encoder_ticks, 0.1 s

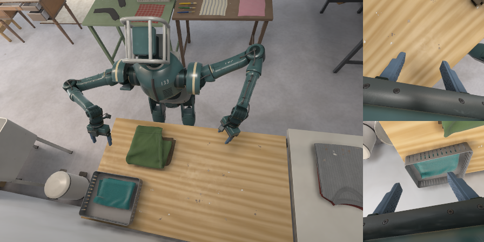R joints 82 73 -72 131 -112 86 58, 435 -292 1078, 50 -6 -86, 4 100 -5, 90. L joints 39 119 -49 128 117 -54 -50, 308 399 1044, 25 -26 -94, -85 -52 -8, 69. Torso joints 439. Base. Camera 694 328 2035, -41 -17 -90, -15 98 -11
2984,2880,1233,3540,778,3030,2711,90,2487,3400,1491,3501,3381,1430,1474,69,439,0,0,2048

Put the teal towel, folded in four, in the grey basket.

2988,2949,1257,3585,840,3028,2690,90,2491,3405,1490,3504,3385,1428,1472,73,439,0,0,2048
